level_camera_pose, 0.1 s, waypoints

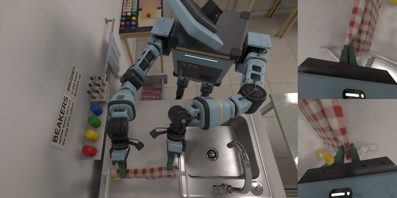R -188 745 35, 0 63 -77, -1 -77 -63, 19. L 3 720 62, -20 63 -75, 0 76 65, 2. Base. Camera 1975, -10 89 45, 99 11 0
R453686259500563423499423437019 L501680265480563425500576565002 B500500500

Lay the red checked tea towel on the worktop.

R453686259499563422499422437016 L501680265479564426499576565004
